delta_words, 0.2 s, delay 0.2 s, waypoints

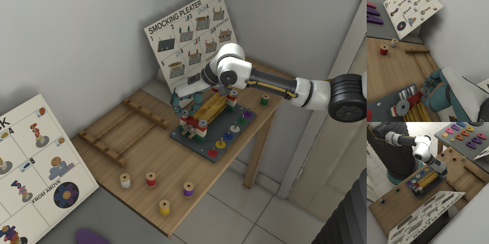R 31 694 729, -5 100 1, -100 -5 3, 16, tips 15 31 124, 25 64 125, 3 60 124, -10 43 56, -22 42 51. Base. Camera 789, 2 71 70, 100 -3 0

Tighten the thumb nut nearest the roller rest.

R left 1 up 1 near 1 cw 13 close 15t508534484i496483494m502485492r500500500l500500500 B501500500
